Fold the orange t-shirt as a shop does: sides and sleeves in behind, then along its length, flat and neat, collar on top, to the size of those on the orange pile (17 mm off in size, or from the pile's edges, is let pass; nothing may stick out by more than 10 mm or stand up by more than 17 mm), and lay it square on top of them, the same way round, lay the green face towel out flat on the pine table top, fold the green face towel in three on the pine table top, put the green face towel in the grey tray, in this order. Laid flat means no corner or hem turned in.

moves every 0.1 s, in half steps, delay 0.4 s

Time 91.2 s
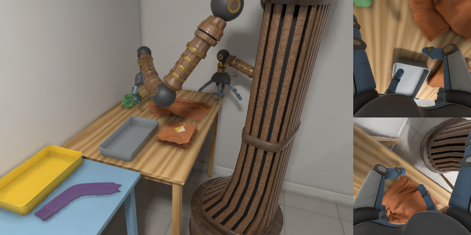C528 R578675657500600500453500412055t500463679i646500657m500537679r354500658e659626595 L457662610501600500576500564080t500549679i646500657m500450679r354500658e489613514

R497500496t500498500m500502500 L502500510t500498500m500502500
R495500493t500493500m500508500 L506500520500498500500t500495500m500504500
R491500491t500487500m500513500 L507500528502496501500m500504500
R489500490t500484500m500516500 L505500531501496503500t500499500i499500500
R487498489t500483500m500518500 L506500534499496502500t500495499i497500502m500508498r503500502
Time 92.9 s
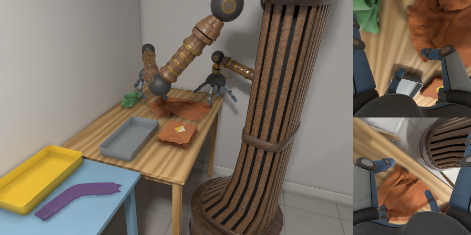C528 R568675649500600500453500412125t500428679i646500657m500572679r354500658e656628598 L461663636500600500569500573069t500544679i646500658m500456679r355500657e483608535

R476502480 L509510555502494501500
R477502478500498500500 L510512558502494501500
R476502480 L512514559502494501500
R475504479 L511514556502494501500
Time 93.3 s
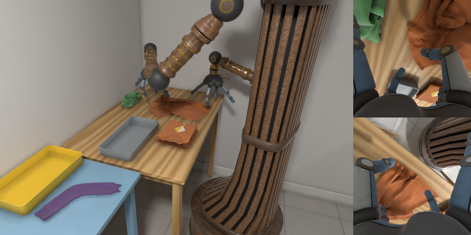C528 R564676646500600500453500412125t500428679i646500657m500572679r354500658e653628599 L462664646499600500565501576069t500544679i646500657m500456679r355500657e481605545

R476506480499498502500 L510516554502494501500
R480506482 L508516548502494501500
R482506482500498500500 L507518541502494501500
R486506487500498500500 L507520532502494501500
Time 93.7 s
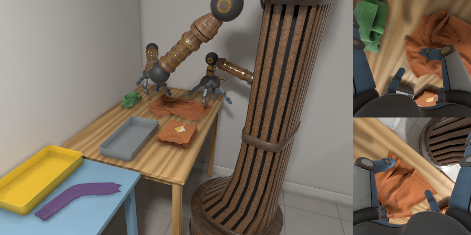C528 R557676642501600500454501411125t500428679i646500657m500572679r354500658e650629601 L464668660499600499560501580069t500544679i646500657m500456679r355500657e482600558

R489506490 L505518522502494501500e505486527
R495508493 L503518512
R498508495500498500500 L501518503502498501500
R501510498 L501518498
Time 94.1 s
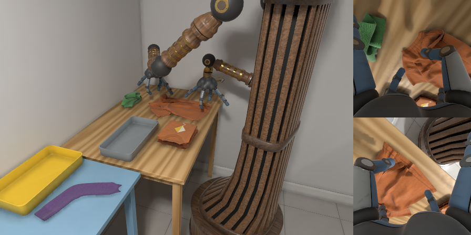C528 R553678638500600500455500411125t500428679i646500657m500572679r354500658e648630602 L466671671500600499557501582069t500544679i646500657m500456679r355500657e484596569

R501512498 L501520498
R501514498 L501520498
R501514498 L502520496
R501514498 L503520499
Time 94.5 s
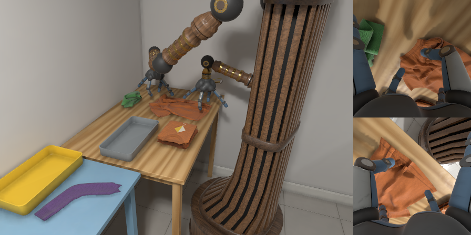C528 R551680637501600500456500410125t500428679i646500657m500572679r354500658e647630603 L466677675499600499553501585069t500544679i646500657m500456679r355500657e485594574

R503514499 L503520499
R503514499 L502518496
R501514498 L501516498
R501514498 L501516498
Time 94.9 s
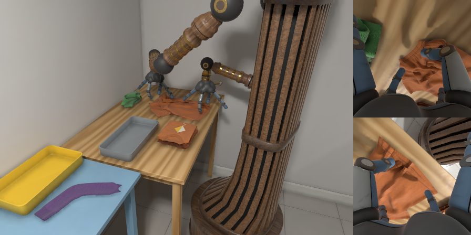C528 R551683637501600500456500410125t500428679i646500657m500572679r354500658e647630603 L466681675499600500553501585069t500544679i646500657m500456679r355500657e487595574

R501512498 L501514498
R501510498 L501512498
R501508498 L501508498
R501504498 L501504498
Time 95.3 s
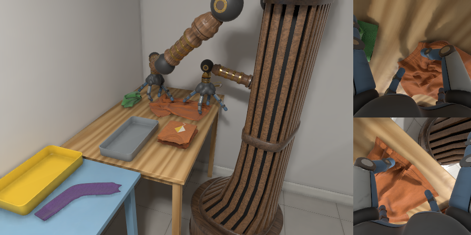C528 R551686637501600500456500410125t500428679i646500657m500572679r354500658e648630602 L466686675499600500553501585069t500544679i646500657m500456679r355500657e488596575

hold
hold
hold
R501500498
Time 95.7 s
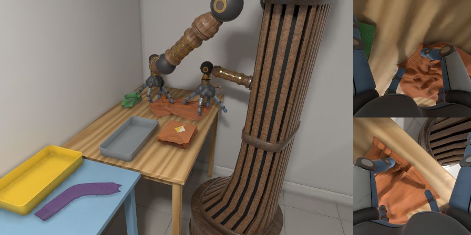C528 R551689637501600500456500410125t500428679i646500657m500572679r354500658e648630602 L466689675499600500553501585069t500544679i646500657m500456679r355500657e489596576

R501502498 L501500498
R501504498 L501502498
L503504499
R501502498
R501502498 L502502496
R501504498 L500502496
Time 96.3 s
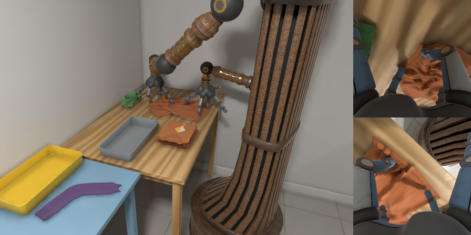C528 R551690636501600500456500410125t500428679i646500657m500572679r354500658e648629602 L466690675499600500553501585069t500544679i646500657m500456679r355500657e489596576

L501502498
R501502498 L501502498
R500504500 L501502498
L501504498
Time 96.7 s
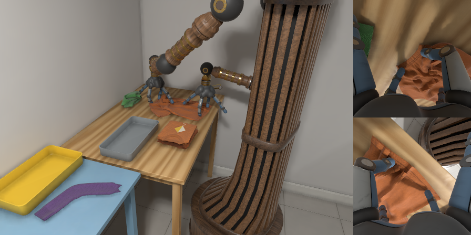C528 R551690636501600500456500410125t500428679i646500657m500572679r354500658e649629602 L466691676499600500553501585069t500544679i646500657m500456679r355500657e490596577

R501502498 L501504498
R501502498 Lt500501500
L501504498m499499501
Rt500500499
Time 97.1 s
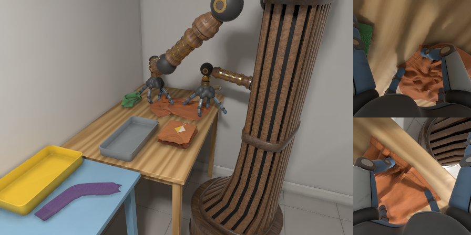C528 R551691636501600500456500410125t500428679i646500657m500572679r354500658e648629602 L466691675499600500553501585069t500544679i646500657m500456679r355500657e490596577

Lt500502500
hold
R503502499 L500504496
L499504497
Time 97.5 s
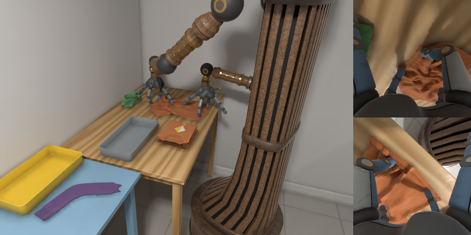C528 R551692636500600500456500410125t500428679i646500657m500572679r354500658e648629602 L466692676499600500553500585069t500544679i646500657m500456679r355500657e490596577

L499504497501498498500t500503501m501497501
R503502499502498501500 L496504498
R504504497 L496504498500498500500m502496501
R504504497501498498500t500500501 L496504498500496500500
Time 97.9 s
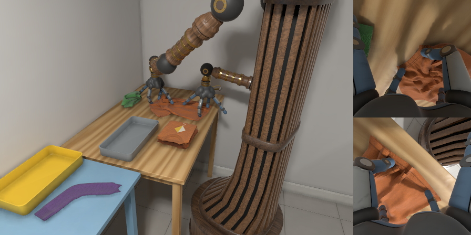C528 R551692636500600500456500410125t500428678i646500657m500572679r354500658e649629602 L466692676499600500553501585069t500545678i646500657m499456679r355500657e490596577

R504502497501498498500 L494504499t500502501m502495501
R504504497 L494504499500498500500t500502501m502495501
R504504497501498498500 L494504499500496500500t500503501m502494501
R505504498501496498500 L494506499
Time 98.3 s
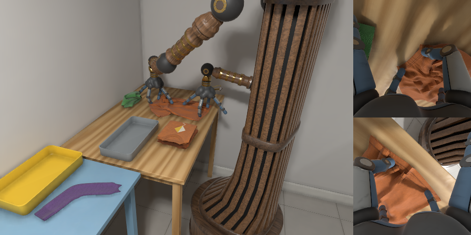C528 R551692636499600500457499410125t500428678i646500657m499572679r354500658e649629602 L465692676499600500552500585071t500546679i646500657m499455679r355500657e490595578

R505504498m502500501 L494504499500496500500t500502500
R505504498500498500500 L492504498m501496501
R504504497500496500500 L491504500499496502500t500502500m501495501
R504504495 L491504500
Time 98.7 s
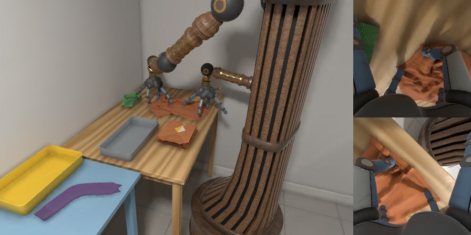C528 R551692636500600500458500409125t500428679i646500657m499572679r354500658e649629602 L463692676500600500550500587076t500548679i646500657m500453679r355500657e490594579

R506504496501496498500m503500500 L492504498500498500500t500503501m501495501
L492504498500496500500
L494502499t500502500
R505504498501498498500t500500499 L494502499500496500500m502497501
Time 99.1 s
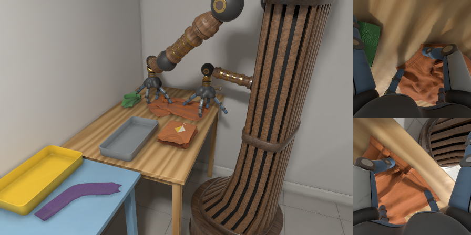C528 R551692636499600500460499408125t500428679i646500657m499572679r354500658e650629602 L462692677499600500547501588078t500549679i646500657m500451679r355500657e490593581

R506504496501496498500 L494502499t500502500m502496501
L495502497500498500500
L495502497502498501500t500502500
R505504498501498498500 L494502499502498501500
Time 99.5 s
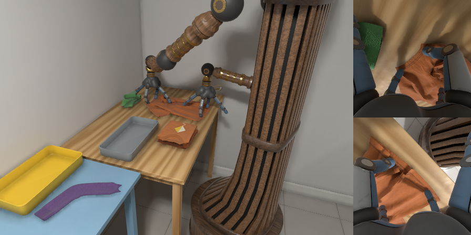C528 R552692636500600500461500408125t500428679i646500657m500572679r354500658e650629602 L460691678500600500546500589081t500550679i646500657m500450679r355500657e490592582

L494502499500498500500
Rt500500501 L496502498500498500500
R504504497503498499500m503500501
L499502497t500500501
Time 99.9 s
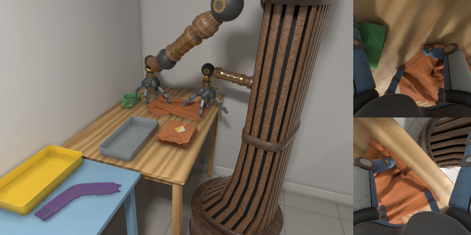C528 R552692636500600499463499407125t500428678i646500657m500572679r354500658e650629602 L459692678500600500544500590083t500551679i646500657m500449679r355500657e490591583

hold
Lm503496501
hold
Lt500499500m503498500
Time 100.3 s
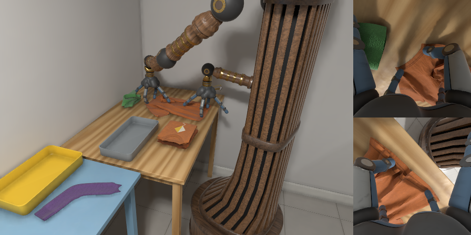C528 R552692636500600500464500407124t500428679i646500657m500572679r354500658e651629602 L458692678500600500543500590083t500552679i646500657m500449679r355500657e490590584

R504500497t500506500m501494500 L499498497t500493500m501506500
R504494497t500511500m500488500 L500492496t500488500m500512500
R504486497t500512500m500488500 L500484496t500487500m499512500
R504478497t500512500m500488500 L502476496t500487500m499512500
R501474498t500513500m500488500 L504472497t500494500m500512500
R501474498t500513500m500487500 L504472497t500494500m500505500
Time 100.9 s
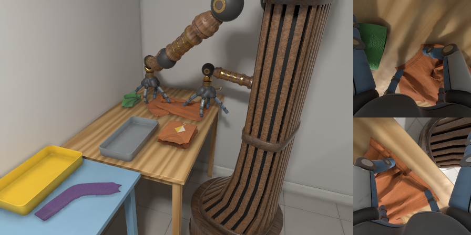C528 R552692636500600500464500407123t500429679i646500657m500571679r354500658e651629602 L458691678500600500543500590080t500548679i646500657m501449679r355500657e490590584

R501474498t500513500m500487500 L502474496m500506500
R501474498t500513500m500487500 L504474497t500495498i499500501m500505498r500500501
R500474500t500513500m500487500 L504474497t500491496i494500505m500512495r503500503
R500474500t500512499m500487499 L504474497500498500500t500501500i501500500m500501500r500500501
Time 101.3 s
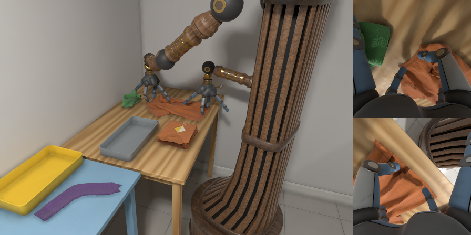C528 R553688636500600500464500407095t500443679i646500657m500558679r354500658e651629602 L458688678500600500543500590052t500534679i646500657m500462679r355500657e488591581

R499476502498502499500t500506499m500494499 L503474488500496500500t500503502
R497478507500506500500t500504500m500494500 L504476478500492500500i503500497r495500496
R492478516500506500500t500505498i498500501m500492497r501500501 L507478463500490500500r497500497
R488480525500506500500t500514493i493500506m500479490r506500505 L506476452500490500500e488524452
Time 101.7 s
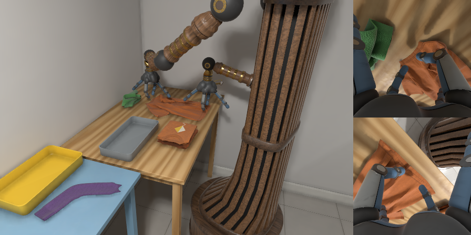C528 R553682636500600500464500407063t500460679i646500657m500543679r354500658e650629602 L458682678500600500543500590039t500528678i646500658m500470678r353500657e487592579

R483480532500506500500t500501500i500500501m500498500r499500500 L505478438498490499500
R481482535500508500500t500504499i498500502m500493498r503500502 L504480431498490499500
R479484539501508498500t500492504i503500497m500510505r497500497 L508486428498490499500
R477486538501506498500m500506503 L510490429498488499500
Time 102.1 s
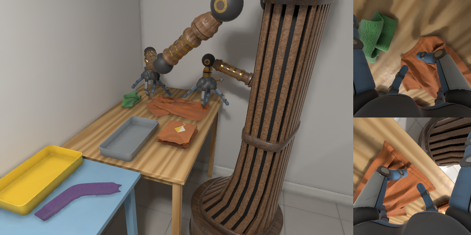C528 R552677638500600500461500408041t500471678i646500657m500531679r354500658e647630603 L459676674499600501538500593040t500530679i646500657m500471679r354500658e486595572

R476486535500506500500m500507503 L512494435498488499500
R478488532500506500500r498500499 L513496440498488499500e514526453
R475488530502506501500 L513500444498488499500
R473490529502506501500 L513502446498488499500
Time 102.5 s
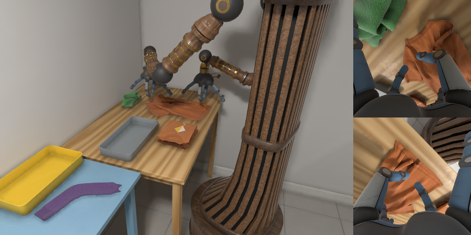C528 R547673646501600500456500410027t500476676i643500660m500523676r357500660e639631607 L460672659499600501530500595040t500530679i646500657m500470679r354500657e486604557

R473492529500506500500 L516502448498488499500
R474492527500506500500 L517500451498488499500
R472492526502506501500 L516500452498488499500
R470492525502506501500 L516500452498490499500
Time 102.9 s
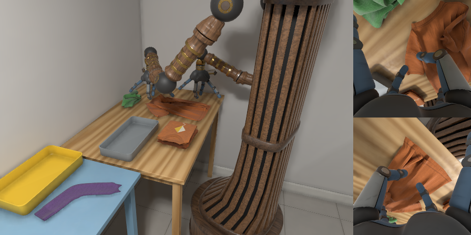C528 R541670654501600500452500412040t500470679i646500657m500529678r353500657e631632611 L462671646499600501521499598040t500530679i646500657m500470679r354500657e491612545

R471494524 L516502457497490501500e526518473
R474496521500504500500 L517502459497490501500e525516476
R474496521 L517502464498492499500e529514481
R477496520501504503500 L516502468498492499500e529512485
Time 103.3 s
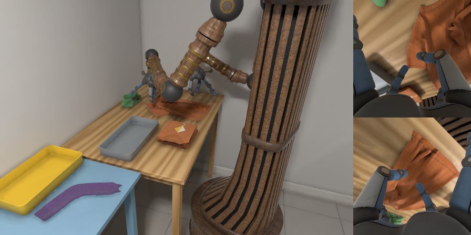C528 R536669659501600500448500414040t500470679i646500657m500529678r354500657e623632616 L465671636500600501513499599040t500530679i646500657m500470679r354500657e499618537

R480496515501504503500 L514502471498494499500e526512488
R483498512 L512502475500494500500e523510489
R489498510500502500500 L508500484
hold
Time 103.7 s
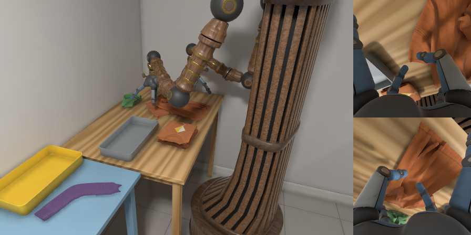C528 R529668665501600500445501416040t500470679i646500657m500529678r354500657e615631620 L469671627500600501505499600040t500530679i646500657m500470679r354500657e507623531

L503500499
R501498498
hold
R494498499500498500500
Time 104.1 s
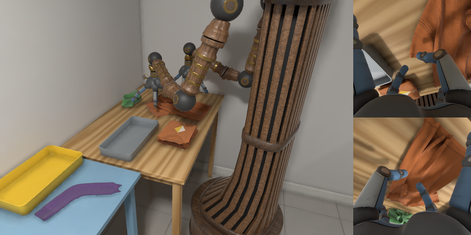C528 R524668669501600500443500418040t500470679i646500657m500529678r354500657e611630623 L471672621500600501500499600040t500530679i646500657m500470679r354500657e513625528

R479500501500496500500 L504500500499498502500
R467502504500496500500 L505504503
R461504503500494500500 L506504505500498500500
R455502505501492503500 L505504504
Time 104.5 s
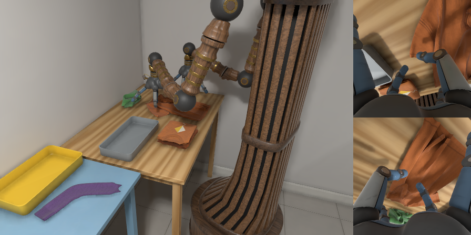C528 R524668669501600500443500418040t500470679i646500657m500529678r354500657e611630623 L471672621500600500500500600040t500530679i646500657m500470679r354500657e513625528

R453504506501492503500 L507506503500498500500
R451504505502492501500 L509506504500496500500
R451506505500492500500 L509506504
R448508506499490502500 L506508505500498500500
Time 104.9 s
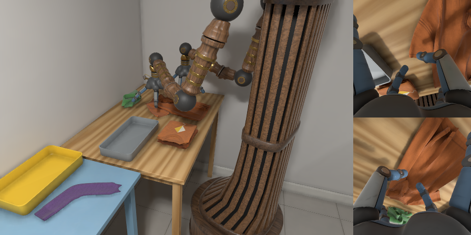C528 R518668669501600500445500416040t500470679i646500657m500529678r354500657e606629625 L472673621499600500499500600040t500530679i646500657m500470679r354500657e513625528

R447508508501490503500 L506510505500496500500
R450508507501490503500 L506508505500496500500
R453510506501490503500 L509510504
R454510504501492503500 L508510506500498500500
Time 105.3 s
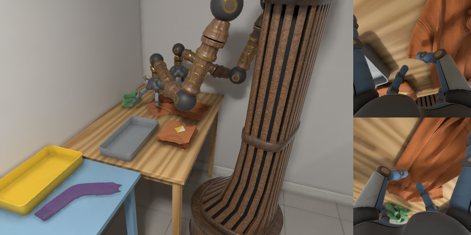C528 R506670671501600500452501413040t500470679i646500657m500529678r354500657e597627629 L473675623500600500497500600040t500530679i646500657m500470679r354500657e514626529

R453512506499494502500 L508510506500496500500
R455514505500494500500 L506512505
R462516506502492501500 L506514505500498500500
R474516503501494503500 L505512503500496500500
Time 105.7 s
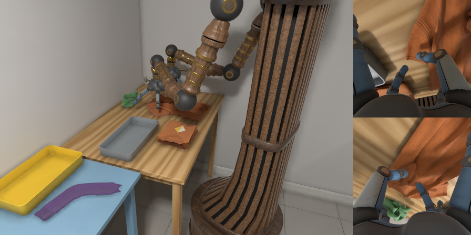C528 R494672672500600500459500409040t500470679i646500657m500529678r354500657e588623633 L474677624500600500494500600040t500530679i646500657m500470679r354500657e515626530

R486516502501496503500 L504512502
R496518500501496503500 L504514500
R503520499 L503514499
R504522500 L503514499
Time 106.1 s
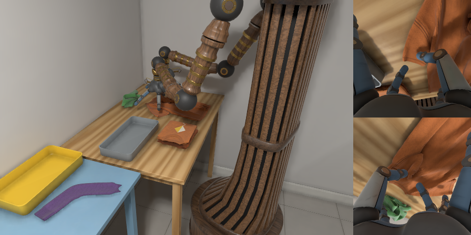C528 R484676674501600500464500407040t500470679i646500657m500529678r354500657e580619636 L476680626500600499492501600040t500530679i646500657m500470679r354500657e515626531

R503522499 L503514499
R503522499 L503514499
R503520499 L501512498
R502518501 L501510498e492498498
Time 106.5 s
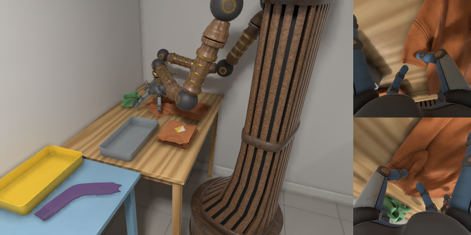C528 R481680674500600500466500406040t500470679i646500657m500529678r354500657e579618637 L476684626500600499491501600040t500530679i646500657m500470679r354500657e516626531

R502518501 L503510499e489498499
R501516498 L500510500
R501514498 L502508501
R503508499 L503504499
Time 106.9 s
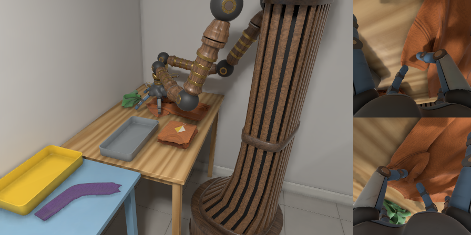C528 R482685674500600500466500406040t500470679i646500657m500529678r354500657e579619636 L476687626500600499491501600040t500530679i646500657m500470679r354500657e517626531

hold
hold
hold
hold
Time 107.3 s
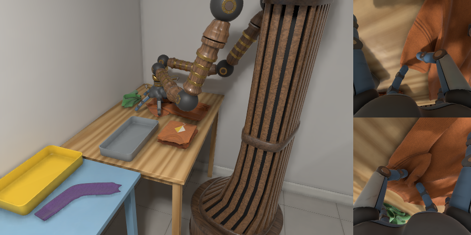C528 R481689674500600500466500406040t500470679i646500657m500529678r354500657e579619636 L476689626500600499491501600040t500530679i646500657m500470679r354500657e516626531

hold
R502500501
hold
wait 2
Rt500505500m500496500
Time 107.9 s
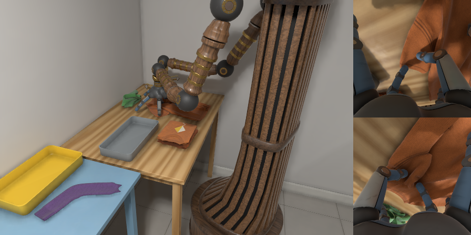C528 R481690674500600500466500406040t500470679i646500657m500529678r354500657e580619636 L476690626500600499491501600040t500530679i646500657m500470679r354500657e517626531

hold
Rt500505500m500496500
Rt500505500m500496500
Rm500496500
Rt500504498i499500502m500493497r501500501
Rt500509496i496500504m500487494r505500504
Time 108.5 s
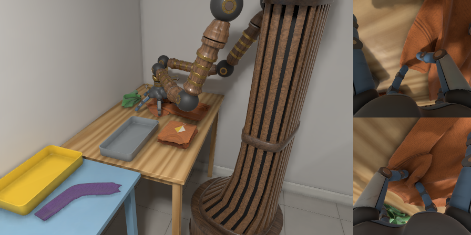C528 R481690674500600500466500406036t500473679i646500657m500528679r354500657e580619636 L476690626500600499491501600040t500530679i646500657m500470679r354500657e517626531

Rt500511495i492500506m500485492r509500508
Rt500509496i492500506m500488494
Ri492500506m500493496r508500506
Rt500503498i492500506m500495498r508500506
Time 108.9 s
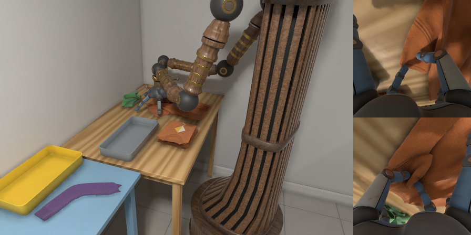C528 R481690674500600500466500406025t500478679i646500657m500523679r354500657e580619636 L476690626500600499491501600040t500530679i646500657m500470679r354500657e517626531

Ri492500505r508500506
Ri492500505r508500505
Ri492500505r504500503
Ri492500505
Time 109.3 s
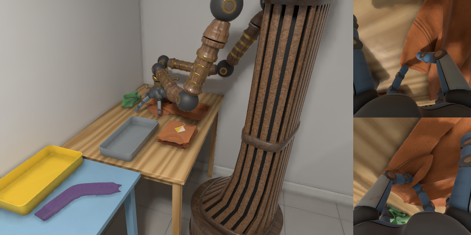C528 R481690674500600500466500406002t500488674i638500664m500510672r362500664e580619636 L476690626500600499491501600040t500530679i646500657m500470679r354500657e517626531

Ri491500505r502500501
Ri492500504r500500499
Ri494500503
Ri496500502
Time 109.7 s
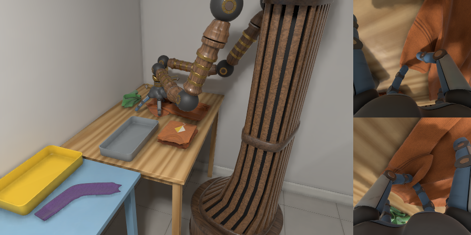C528 R481690674500600500466500406001t500488674i628500670m500509672r372500672e580619636 L476690626500600499491501600040t500530679i646500657m500470679r354500657e517626531

L503500499
hold
L503500499
L501500498
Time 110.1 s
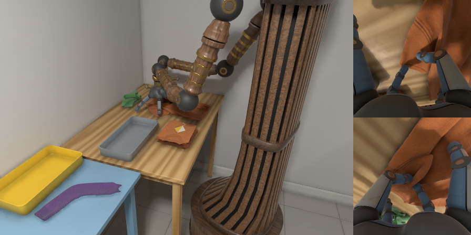C528 R481690674500600500466500406001t500488674i618500676m500509672r377500675e580619636 L476690626500600499491501600040t500530679i646500657m500470679r354500657e517626531

L501500498
hold
L503500499
hold
L503500499
hold
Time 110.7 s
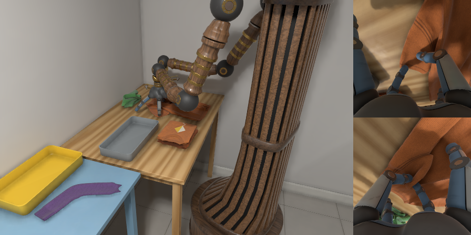C528 R481690674500600500466500406001t500488674i616500677m500509672r377500675e580619636 L476690626500600499491501600040t500530679i646500657m500470679r354500657e517627531

L501500498
L501500498
L503500499
L503500499
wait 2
R503492499
R502488501
R502486501 L500500500
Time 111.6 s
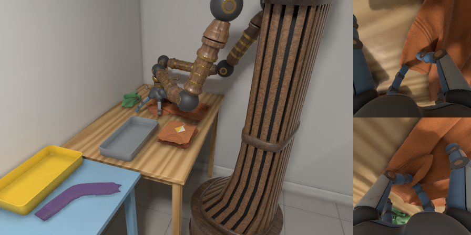C528 R481690674500600500466500406001t500488674i616500677m500509672r377500675e580619636 L476691626500600499491501600040t500530679i646500657m500470679r354500657e517627531

R502484501 L500500500500502500500
R504484502
R503482504 L501498498502502501500
R503482504
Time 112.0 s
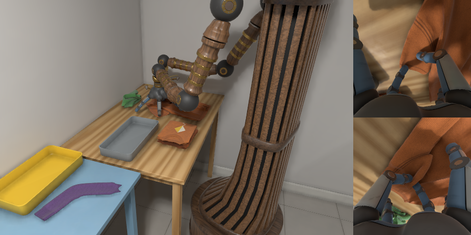C528 R482689674500600500466500406001t500488674i616500677m500509672r377500675e580619637 L476691626500600499491501600040t500530679i646500657m500470679r354500657e517627531

R503482504 L501498498500502500500
R505482504 L499498497500504500500
R505482507
R505482509 L499500497500504500500
